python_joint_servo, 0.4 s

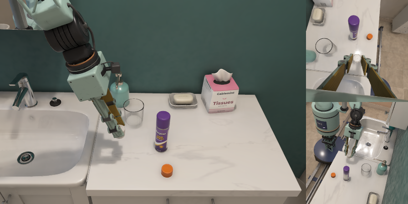R joints -51 30 125 -47 21 -85, 511 464 146, 31 -2 -95, -1 -100 2, 36. Torso joints 154. Camera 596 -148 765, 3 76 -64, 100 -2 3
arm.servo_j([-0.899, 0.519, 2.184, -0.822, 0.361, -1.476])
arm.gripper.move(0.036)
torso.move(0.154)

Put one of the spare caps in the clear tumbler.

arm.servo_j([-0.876, 0.549, 2.002, -0.324, 0.483, -2.082])
arm.gripper.move(0.026)
